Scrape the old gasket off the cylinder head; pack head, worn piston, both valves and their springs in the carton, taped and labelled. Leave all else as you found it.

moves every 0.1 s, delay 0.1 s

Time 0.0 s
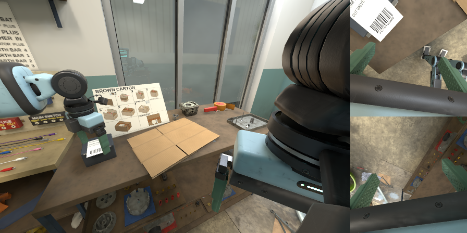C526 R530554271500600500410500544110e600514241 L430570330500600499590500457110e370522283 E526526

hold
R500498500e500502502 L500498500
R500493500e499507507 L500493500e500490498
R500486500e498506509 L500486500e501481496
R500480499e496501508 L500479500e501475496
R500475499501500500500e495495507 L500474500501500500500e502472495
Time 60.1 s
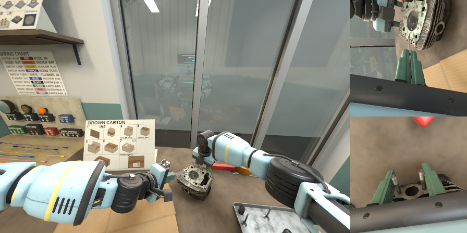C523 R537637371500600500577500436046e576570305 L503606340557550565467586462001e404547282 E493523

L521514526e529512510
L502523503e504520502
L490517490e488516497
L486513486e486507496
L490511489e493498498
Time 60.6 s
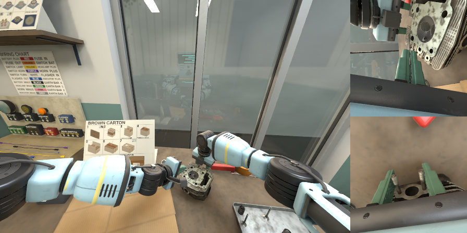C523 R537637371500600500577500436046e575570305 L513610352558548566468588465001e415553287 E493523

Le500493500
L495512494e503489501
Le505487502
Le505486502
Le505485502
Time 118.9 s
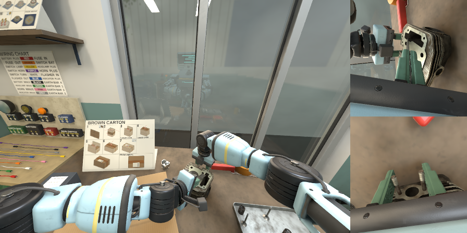C523 R537637371500600500577500436046e575570305 L525609334560547565468588465001e416571285 E493523

L480517478e482501493
L476516473e479496493
L473516470e477496492
L474514471e478495492
L482501480e486484498
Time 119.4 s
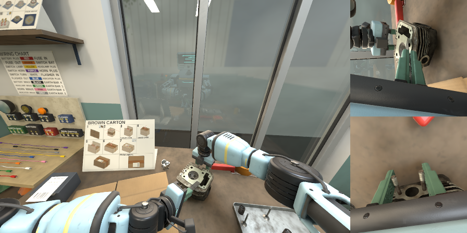C523 R537637370500600500577500436046e575570305 L515609322561544566471590468001e405576280 E493523

L492487490e497473506
L512487506e515476514
L531496518e532487518
L539505524e540497517
L537507523e539502513
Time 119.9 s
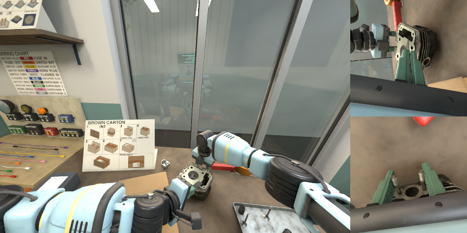C523 R537637370500600500577500436046e575570304 L521606324559551563466586462001e408570282 E493523

L522514513e523509505
L504522500e505515497
L491523490e492514494
L485520483e486508494
L476517473e478503493
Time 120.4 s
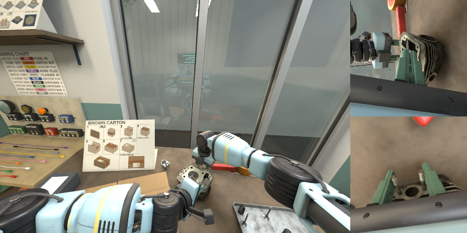C523 R537637371500600500577500436046e575570305 L528609327561545566470589466001e418575285 E493523

L469514466e473498491
L476501473e481486497
L488488486e492475504
L497486496e499477506
L499492499e500486504
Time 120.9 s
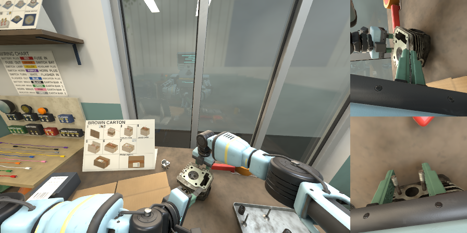C523 R537637370500600500577500436046e575570304 L518606316559549564468587463001e408574281 E493523

Le500494502
hold
L502501502
L516505520500500500500
L531509537
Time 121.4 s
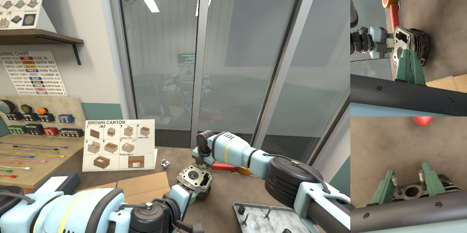C523 R537637370500600500577500436046e576570305 L519605317558551563466586461001e408570282 E493523

L524517528e525508506
L506523507e506514498
L490522491e493514494
L485519484e488507495
L480517477e483500495
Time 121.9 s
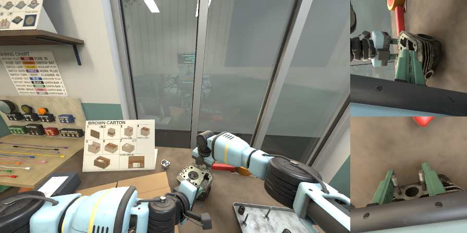C523 R537637371500600500577500436046e575570305 L526610325561545566470589467001e416576284 E493523

L476514473e480496494
L481501479e486485499
L488486490e493473505
L479482506e482469501
L463484519e468471491
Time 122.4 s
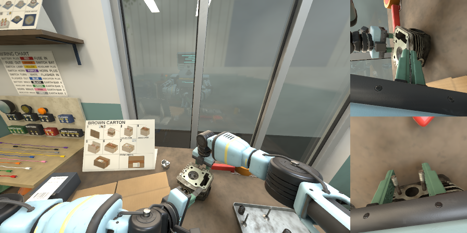C523 R537637370500600500577500436046e575570304 L517606317560548564468588464001e407575281 E493523

L454489523498500501500e461475484
L454490524e462478481
L454491524500500500500e464478479
L456490523e471480480
L471493515e482486487
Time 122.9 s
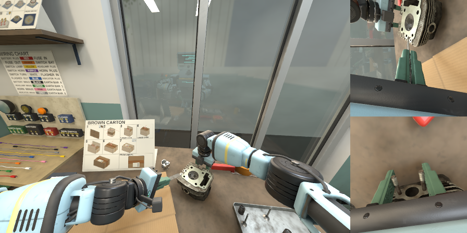C523 R537637370500600500577500436046e575570304 L493600330559550563467586462001e389561272 E493523

Le493494495
L500500501
hold
L500501500500499499500
hold
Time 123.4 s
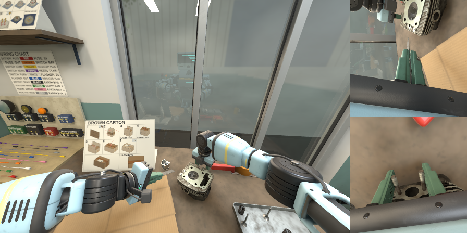C523 R537637370500600500577500436046e575570304 L488599332558551563467586462001e384558269 E493523

L509502496500501500500
L529505489500502500500
L546508482e531515522
L551510480499502499500
L550512487
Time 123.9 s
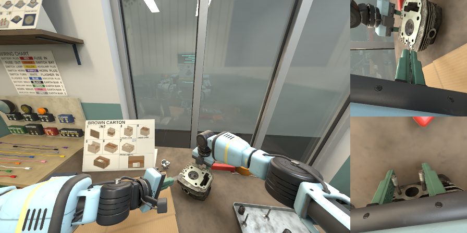C523 R537637370500600500577500436046e575570304 L502601327560550562467587462001e391562274 E493523

L548516501
L538521507500501500500
L517526502
L498523495
L488520488
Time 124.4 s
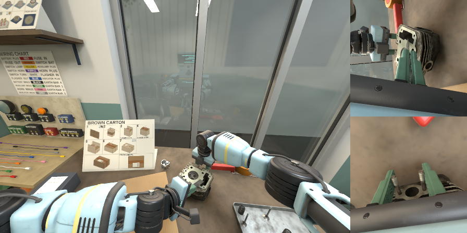C523 R537637370500600500577500436046e575570305 L520609326563547562469588465001e409573282 E493523

L483517483
L481515479e484493495
L482507481
L488492488
L507486503
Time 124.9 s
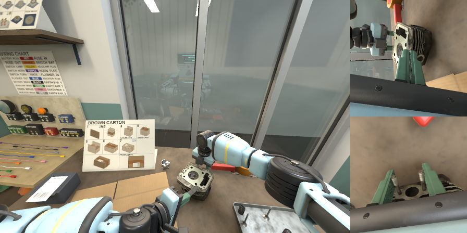C523 R537637370500600500577500436046e575570305 L513609318564544563471590467001e401577277 E493523

L538492525
L547508529496500503500
L525520514
L499521497499500501500
L487521487
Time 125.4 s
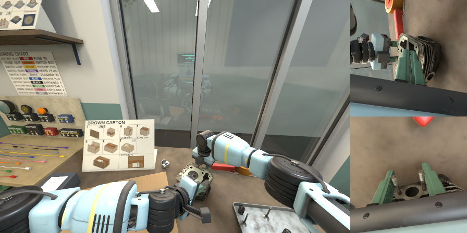C523 R537637370500600500577500436046e575570305 L527609326563547562469588464001e415573284 E493523

L482518482e485502494
L477516476e480496494
L477508477e482489496
L485493485e490477503
L501487503e506471511
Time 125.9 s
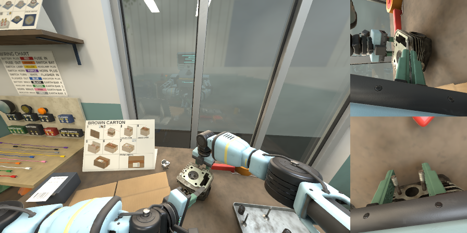C523 R537637371500600500577500436046e575570305 L519609317564545563471589466001e407578279 E493523

L523493526e527478517
L528507532e531494513
L513520515e516509503
L496522497e498514496
L487521487e489511494
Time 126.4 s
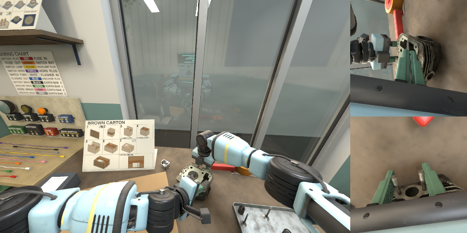C523 R537637371500600500577500436046e575570305 L527609326563548562468588465001e415573284 E493523

L482518481e485504494
L477516476e481498493
L478508478e483490496
L486493486e490477503
L485483498e489467505
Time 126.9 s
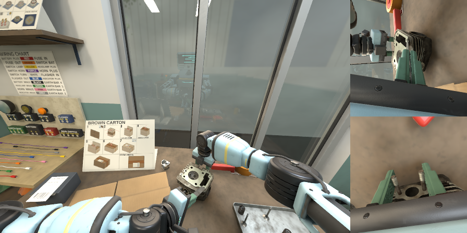C523 R537637371500600500577500436046e575570305 L519609318564545563471589466001e407578279 E493523

L472481512e475469496
L457487521e464474486
L453490523e462476482
L454490523499500500500e466476481
L455491524e469477480
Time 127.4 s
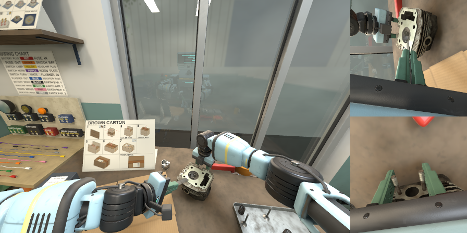C523 R537637370500600500577500436046e576570304 L501601326561551560466586462001e393564275 E493523

L463491520e476480483
L481496509500500499500e489490491
Le496498497
L500501500
hold
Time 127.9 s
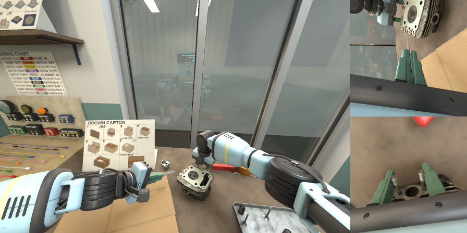C523 R537637370500600500577500436046e575570304 L489599332562550560467586462001e384557269 E493523

R502500501500504500500 L503502498503499498500
R504500502500512500500 L510506492509499494500
R507500504500519500500 L514508488512498492500
R508500504500522500500 L515507488513497490500
R507500504500523500500 L515507488514498490500
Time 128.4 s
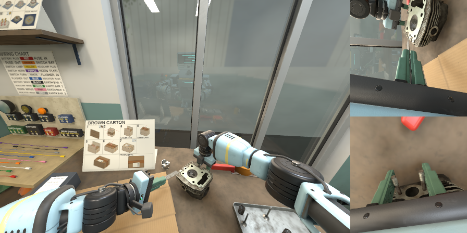C523 R539637371500600500564500423047e576570304 L493600329565536567476593473001e384570266 E493523

R506499504499522501500 L515508486514498490500e510556480
R506499503499522501500 L515507486514498489500e514555476
R506499502499522500500 L515506486514498489500e518555472
R505499501499522500500 L512506488512498492500e517545474
R503499500499522500500 L506504493506499496500e510524485
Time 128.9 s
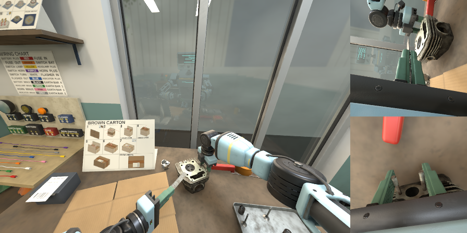C523 R542637372500600501530501405047e577570304 L500603322566505575497600496001e390599255 E493523

R502499500499522500500 Le503507495
R501499501499521500500
R499499500499521500500 L501501500500500499500
R498499498499521500500
R498499498499520501500
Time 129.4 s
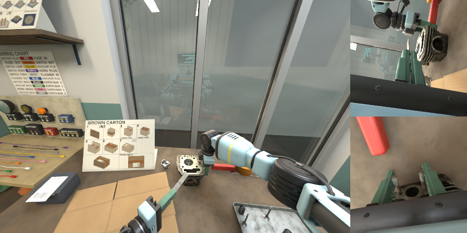C523 R542637372500600501491501400047e578571304 L501603321565500576500600500001e392606251 E493523

R498499499498521501500
R499499500498518501500
R499499499499509501500
L500500500
hold
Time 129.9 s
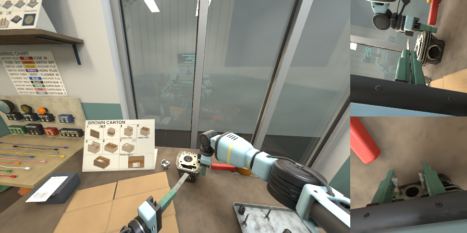C523 R541637372500600501466501406046e577571304 L501603321565500576500600500001e392606251 E493523

R501499500
R501499500499501501519
hold
hold
R500501499499500500500
R499490499e501492502
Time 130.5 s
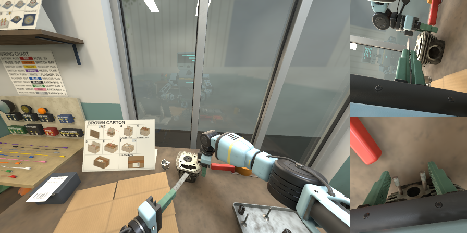C523 R542637372500600501465501406065e577571304 L501603321565500576500600500001e392606251 E493523

R499468500e506481503
R499451500e509475502
R499448497
R496452493500496500478
R490461487500488500500
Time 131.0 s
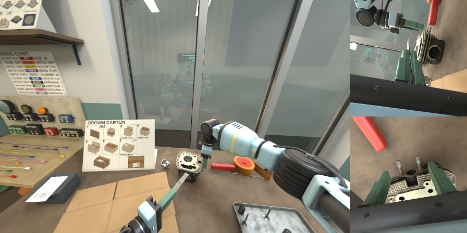C523 R541619371500600501465500406065e581562305 L501603321565500576500600500001e392606251 E493523

R485469482499481500500
R480476476499476500500
R477480472500473500500e507490499
R476482470500473500500
R476482470500473500500
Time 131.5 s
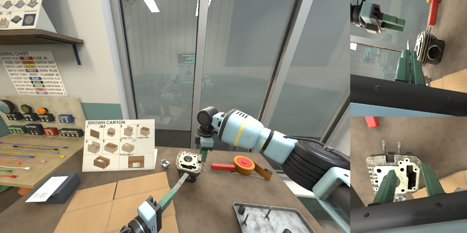C523 R532603360500600500500500400043e585555304 L501603321565500576500600500001e392606251 E493523

R475482471500472500500
R476483471500472500500
R476483470500473500500
R476483470500473500500
R475483471500472500500e490489502
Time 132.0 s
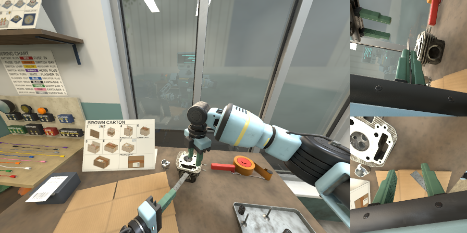C523 R520593344500600500550500413043e584552304 L501603321565500576500600500001e392606251 E493523

R478490474500475500500
R483504479500481500500
R490513487499488500500
R496509495
hold
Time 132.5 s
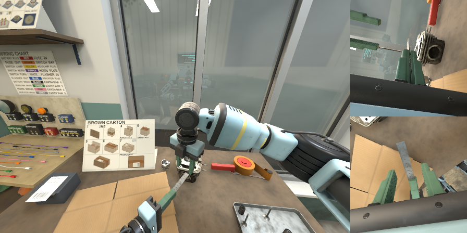C523 R509591332500600500580500440043e581550305 L501603321565500576500600500001e392606251 E493523

hold
R500500500
hold
R499505500
R498515500
R497523500
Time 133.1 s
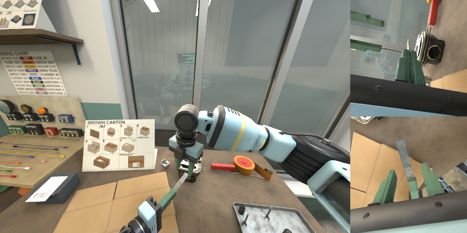C523 R509593332500600500580500440043e580551305 L501603321565500576500600500001e392606251 E493523

R497525501500499500500
R497525501
R497525500
R498521500
R499510500
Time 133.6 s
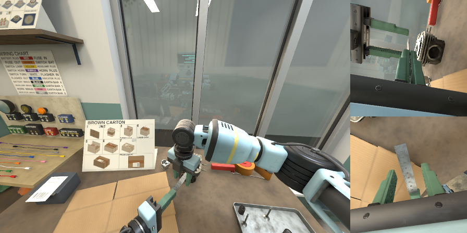C523 R507607332500600500581500441043e580558305 L501603321565500576500600500001e392606251 E493523

hold
hold
R500500500500500500497
R500500500500500500497
R500500500500500500497
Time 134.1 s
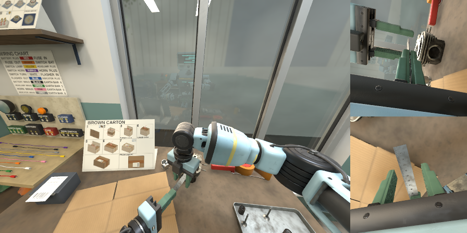C523 R507608332500600500581500441040e579560305 L501603321565500576500600500001e392606251 E493523

R500500500500500500497
hold
R500500500500500500497
hold
R500500500500500500497
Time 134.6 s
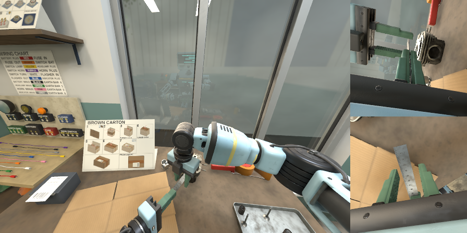C523 R507608332500600500581500441034e579560305 L501603321565500576500600500001e392606251 E493523

hold
R500500500500500500497
hold
R500500500500500500497
hold
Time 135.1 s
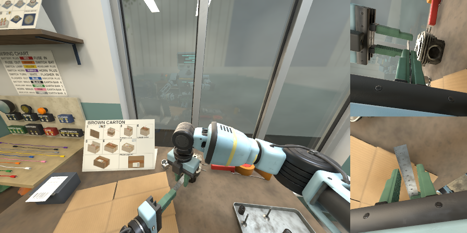C523 R507608332500600500581500441025e579560305 L501603321565500576500600500001e392606251 E493523

R500500500500500500497
hold
R500500500500500500497
hold
R500500500500500500497
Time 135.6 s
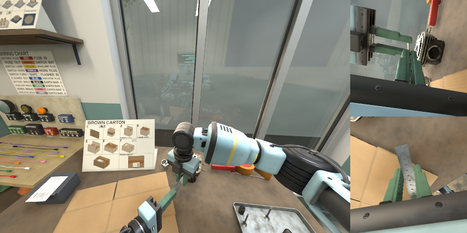C523 R507608332500600500581500441020e579560305 L502603321565500576500600500001e392606251 E493523

hold
R500500500500500500497
hold
R501500500500500500497
R501500500500500500497
R501500500500500499497
R501500500500500499497
hold
R501500500500500500497
R501500500500500500497 L499500500500499500521
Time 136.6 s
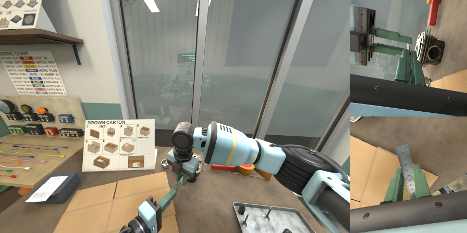C523 R507608332500600500581500441018e579560305 L502603321565500576500600500001e392606251 E493523

R500500500500500500497
R500500500500500500497
R500500500500500500497
R500500500500500500497 L501500500
R500500500500500500497
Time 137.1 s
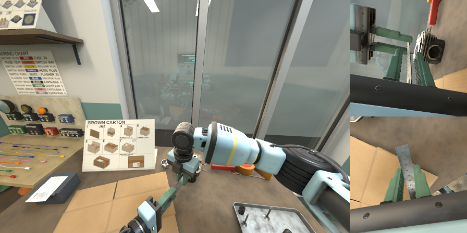C523 R507608332500600500581500441018e579560305 L501603321565500576500600500022e392606251 E493523

R500500500500500500497 L492500505
R500500500500500500497 L474500515
R500500498500505500497 L460500523
R500501494500514500497e503498499 L456500524e477484488
R501503491499522500497e504499499 L460502520496498501540e478478495
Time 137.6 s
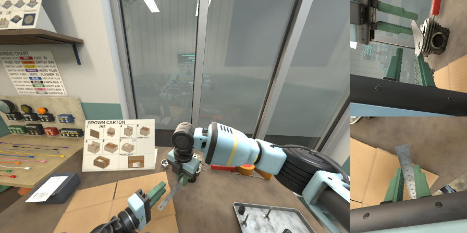C523 R507608331500600500577500436018e580560305 L490603328565500576500600500022e387603248 E493523

R502503490499526500497 L467506515488495503540
R503503489499527500497 L471511510481492505540
R502502489500527500497 L473513507478490507528
R502503490500527500497 L474515504477489507500
R502503490499527500500 L475515502477489506500
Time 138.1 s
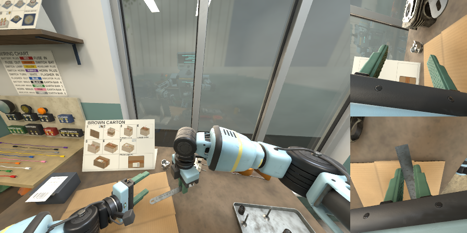C523 R508610326500600500538500408018e582561305 L473609334554528579493595471070e376584251 E493523

R502503489499527500500 L476515501477490506500
R502503489500527500500 L476514502477490506500
R502503490500526500500e504500499 L476514501477490506500
R502503490499527500500 L476514500476491506500
R502503489499527501500 L476514500476491506500
